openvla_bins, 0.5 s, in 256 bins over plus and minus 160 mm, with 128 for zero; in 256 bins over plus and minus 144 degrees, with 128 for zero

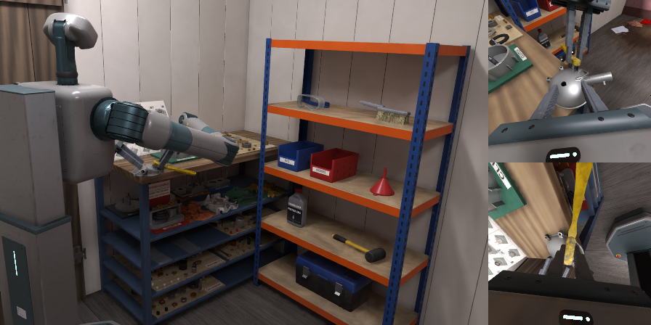R -390 8 1934, -55 74 39, 20 57 -80, 21. L -488 5 1942, 73 62 29, 14 29 -95, 58. Base. Camera 1470, 4 -96 -28

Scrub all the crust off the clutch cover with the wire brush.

122 126 125 128 128 128 1 128 128 128 128 128 128 115 128 128 128
